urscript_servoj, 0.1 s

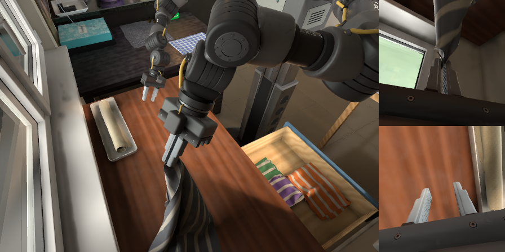R joints 44 36 -78 90 -30 -43 17, 561 -202 887, 50 16 -85, 87 -4 50, 39. L joints 84 40 -69 80 -84 -33 -44, 699 370 1217, 52 13 -84, -24 97 0, 6. Torso joints 940. Camera 783 602 1606, -32 -57 -76, -86 51 -1
servoj([0.7639, 0.6297, -1.3639, 1.5634, -0.5227, -0.7466, 0.2917]) # right
rq_move(163) # right
servoj([1.4707, 0.7013, -1.2120, 1.3967, -1.4616, -0.5695, -0.7642]) # left
rq_move(242) # left
set_torso([0.940])

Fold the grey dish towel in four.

servoj([0.7648, 0.6314, -1.3625, 1.5684, -0.5264, -0.7492, 0.2948]) # right
servoj([1.4918, 0.7154, -1.2332, 1.4271, -1.4480, -0.5337, -0.6991]) # left
rq_move(239) # left
set_torso([0.939])
